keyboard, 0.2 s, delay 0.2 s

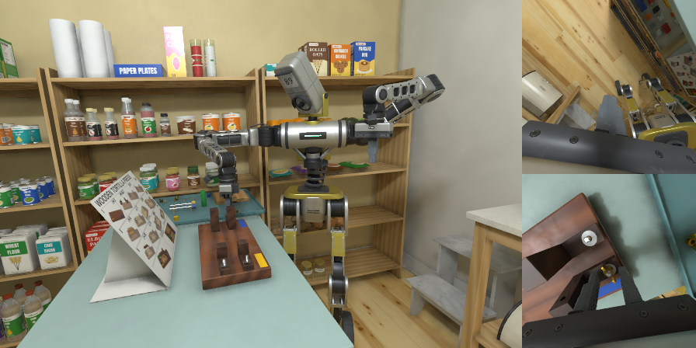R -143 359 1032, -1 100 0, 3 0 100, 32. L 373 152 911, 0 100 0, -77 0 63, 0. Base. Camera 439, -1 20 98, 100 4 0

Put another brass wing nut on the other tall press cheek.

R> a19 r20 w15 i2 q5 l4 x8
